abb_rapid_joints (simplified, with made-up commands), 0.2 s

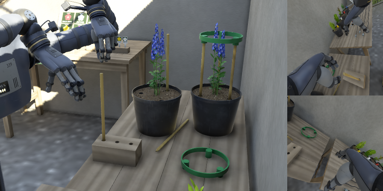R joints 115 36 -81 124 83 -97 86, 434 -84 354, 0 0 -100, 100 0 0, 96, tips 15 -12 123, 21 106 124, 4 106 125, -13 107 122, -28 104 102. L joints 104 55 -61 121 99 -88 33, 421 154 399, 0 0 -100, -79 61 0, 27, tips 15 -26 124, 24 -68 125, 7 -68 125, -10 -41 66, -21 -39 60. Torso joints 575. Base. Camera 981 -790 686, -36 86 -37, 92 39 0
T_ROB_R: MoveAbsJ [115.3,36.3,-80.7,123.9,83.5,-97.2,86.5], v10, fine, tool0;
T_ROB_R: g_MoveTo 96.0;
T_ROB_R: Set_thumb [14.9,-12.0,123.1];
T_ROB_R: Set_index [21.1,105.7,124.2];
T_ROB_R: Set_middle [3.9,106.3,125.3];
T_ROB_R: Set_ring [-12.5,106.7,121.6];
T_ROB_R: Set_little [-28.1,104.4,102.2];
T_ROB_L: MoveAbsJ [104.0,54.8,-61.0,120.5,98.8,-88.3,32.7], v10, fine, tool0;
T_ROB_L: g_MoveTo 26.9;
T_ROB_L: Set_thumb [14.8,-25.8,124.5];
T_ROB_L: Set_index [24.3,-67.8,125.3];
T_ROB_L: Set_middle [6.6,-67.6,125.1];
T_ROB_L: Set_ring [-9.8,-40.8,66.4];
T_ROB_L: Set_little [-21.1,-39.2,59.7];
Set_torso [575.5];
Set_base [0.0,0.0,0.0];

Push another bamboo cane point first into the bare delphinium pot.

T_ROB_R: MoveAbsJ [115.3,36.4,-80.7,124.0,83.5,-97.1,86.5], v10, fine, tool0;
T_ROB_L: MoveAbsJ [101.6,55.8,-61.7,123.4,96.7,-86.2,33.9], v150, fine, tool0;
T_ROB_L: g_MoveTo 27.1;
T_ROB_L: Set_thumb [14.9,-25.7,124.5];
T_ROB_L: Set_ring [-9.8,-40.7,65.8];
T_ROB_L: Set_little [-21.7,-39.3,59.3];
